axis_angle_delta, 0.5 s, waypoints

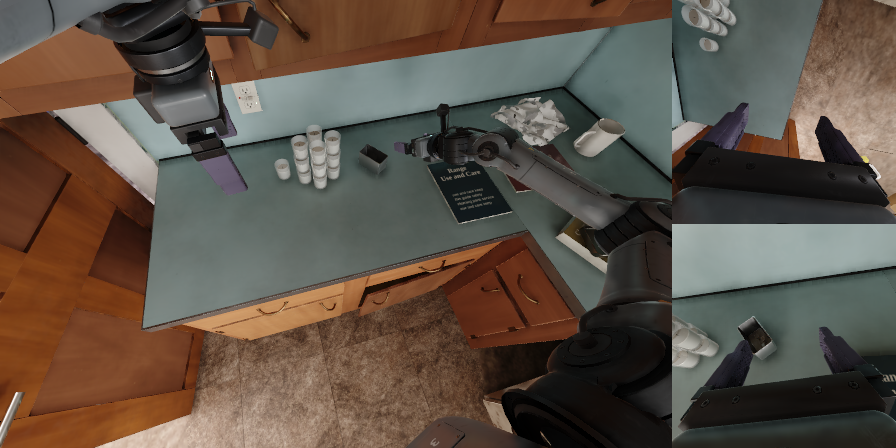R 592 -573 161, 77 -19 -61, -24 -97 0, 94. L 504 -51 473, 2 -4 -100, -96 27 -3, 94. Base. Camera 215 -36 730, 41 -27 -87, -55 -84 0

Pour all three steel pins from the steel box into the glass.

right position: 2.3 1.6 -3.5; rotation: 0.00 -0.27 0.96 17.2
left position: 0.0 0.0 0.0
base: 0.0 0.0 0.0
